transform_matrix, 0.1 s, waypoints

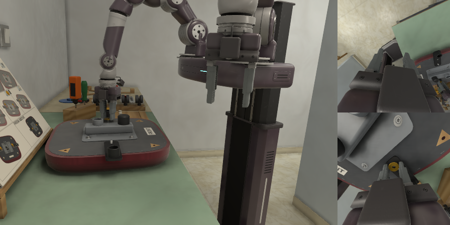R 423 -209 891, 0 0 -100, 79 -62 0, 29. L 298 404 1073, 0 0 -100, 70 -71 0, 58. Base. Camera 606 806 1156, -40 -89 -23, -92 40 4
right matrix: 0.618 0.786 0.001 0.423 0.786 -0.618 0.003 -0.209 0.003 -0.001 -1.000 0.891; gripper: 0.029
left matrix: 0.710 0.705 0.000 0.298 0.704 -0.710 0.005 0.404 0.004 -0.003 -1.000 1.073; gripper: 0.058
base: 0.000 0.000 0.000

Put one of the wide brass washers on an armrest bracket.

right matrix: 0.618 0.786 0.002 0.423 0.786 -0.618 0.003 -0.208 0.003 0.000 -1.000 0.881; gripper: 0.028
left matrix: 0.703 0.711 0.001 0.298 0.711 -0.703 0.003 0.404 0.003 -0.001 -1.000 1.073
